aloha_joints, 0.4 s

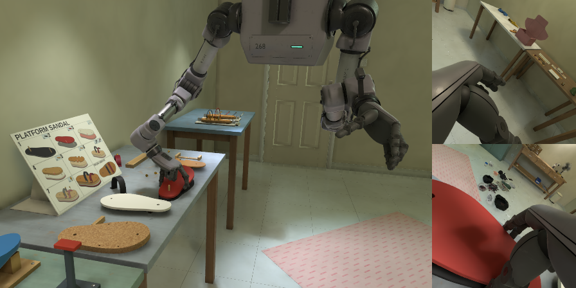R joints -27 37 98 75 -82 -110, 160 -364 31, -4 6 -100, -26 96 7, 88, tips 13 -4 125, 26 102 125, 5 96 126, -12 43 55, -28 40 51. L joints -22 -7 139 -25 -58 101, 408 309 352, 84 -29 -45, -22 -95 21, 96, tips 15 12 123, 26 -105 124, 5 -106 125, -16 -106 122, -40 -102 103. Torso joints 626. Base. Camera 1167 337 526, -86 -44 -26, -46 89 3
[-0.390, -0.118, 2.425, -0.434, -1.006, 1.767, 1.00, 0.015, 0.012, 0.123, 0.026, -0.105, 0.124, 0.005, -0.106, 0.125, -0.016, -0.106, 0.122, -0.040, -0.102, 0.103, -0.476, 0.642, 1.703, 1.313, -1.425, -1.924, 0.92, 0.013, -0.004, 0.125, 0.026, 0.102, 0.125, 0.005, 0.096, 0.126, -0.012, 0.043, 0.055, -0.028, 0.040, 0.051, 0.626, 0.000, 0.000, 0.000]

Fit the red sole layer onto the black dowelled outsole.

[-0.390, -0.110, 2.430, -0.431, -1.013, 1.770, 1.00, 0.015, 0.012, 0.123, 0.026, -0.105, 0.124, 0.005, -0.106, 0.125, -0.016, -0.106, 0.122, -0.040, -0.102, 0.103, -0.457, 0.611, 1.658, 1.285, -1.427, -1.956, 0.75, 0.016, 0.035, 0.125, 0.025, 0.081, 0.128, 0.005, 0.078, 0.124, -0.012, 0.043, 0.055, -0.028, 0.040, 0.051, 0.625, 0.000, 0.000, 0.000]
